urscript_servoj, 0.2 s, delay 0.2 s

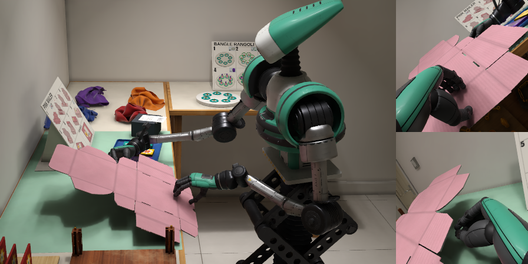R joints 28 27 -5 59 113 -61 -30, 581 -225 856, 3 93 -36, 96 7 26, 0, tips 15 41 124, 21 51 125, 4 49 125, -12 51 122, -28 53 110. L joints -4 19 -56 118 -52 -46 58, 356 -68 805, 51 -18 -84, -79 29 -54, 40, tips 15 -22 124, 21 -74 125, 4 -79 125, -12 -82 122, -28 -85 109. Torso joints 268. Base. Camera 627 1631 1688, -17 -92 -35, -99 17 3
servoj([0.4867, 0.4726, -0.0906, 1.0282, 1.9715, -1.0723, -0.5286]) # right
rq_move(255) # right
set_thumb([0.015, 0.041, 0.124]) # right
set_index([0.021, 0.051, 0.125]) # right
set_middle([0.004, 0.049, 0.125]) # right
set_ring([-0.012, 0.051, 0.122]) # right
set_little([-0.028, 0.053, 0.110]) # right
servoj([-0.0779, 0.3236, -0.9729, 2.0516, -0.9044, -0.8001, 1.0164]) # left
rq_move(150) # left
set_thumb([0.015, -0.022, 0.124]) # left
set_index([0.021, -0.074, 0.125]) # left
set_middle([0.004, -0.079, 0.125]) # left
set_ring([-0.012, -0.082, 0.122]) # left
set_little([-0.028, -0.085, 0.109]) # left
set_torso([0.268])
set_base([0.000, 0.000, 0.0000])

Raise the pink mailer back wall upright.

servoj([0.7214, 0.3379, -0.2128, 0.7685, 1.9070, -1.2253, -0.6767]) # right
set_thumb([0.015, 0.044, 0.123]) # right
set_index([0.022, 0.049, 0.125]) # right
servoj([-0.0755, 0.3224, -0.9731, 2.0582, -0.8984, -0.8042, 1.0083]) # left
rq_move(128) # left
set_thumb([0.016, -0.016, 0.124]) # left
set_index([0.021, -0.079, 0.125]) # left
set_middle([0.004, -0.081, 0.125]) # left
set_little([-0.027, -0.085, 0.109]) # left
set_base([0.000, 0.000, -0.0001])
